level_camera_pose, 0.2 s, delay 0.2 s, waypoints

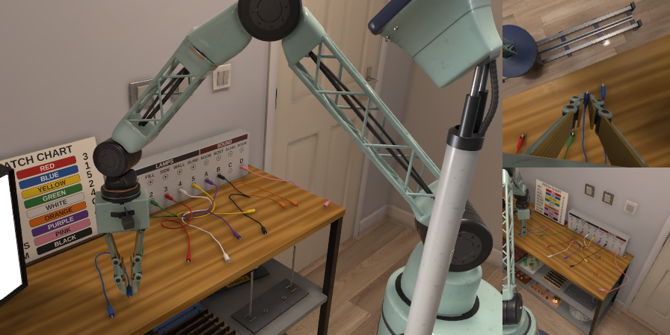R -279 788 964, 2 99 -11, -97 0 -26, 12. Camera 849, 2 43 90, 100 -4 0
R430697491502599489403500474012

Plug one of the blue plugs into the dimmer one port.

R431690502499599488400500508000
